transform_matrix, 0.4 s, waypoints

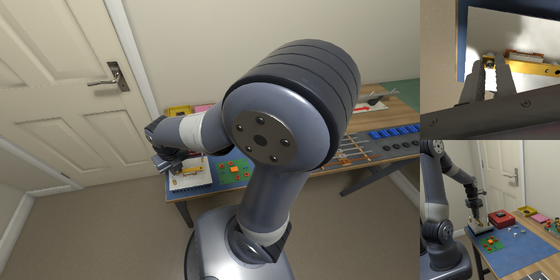R 308 218 72, 1 -1 -100, 44 -90 1, 16. Base. Camera 14 142 624, 60 -10 -80, -17 -99 0
matrix: 0.897 0.442 0.006 0.308 0.442 -0.897 -0.005 0.218 0.003 0.007 -1.000 0.072; gripper: 0.016
base: 0.000 0.000 0.000

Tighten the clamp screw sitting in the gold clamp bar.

matrix: 0.877 0.480 0.006 0.308 0.480 -0.877 -0.008 0.218 0.001 0.010 -1.000 0.072; gripper: 0.000
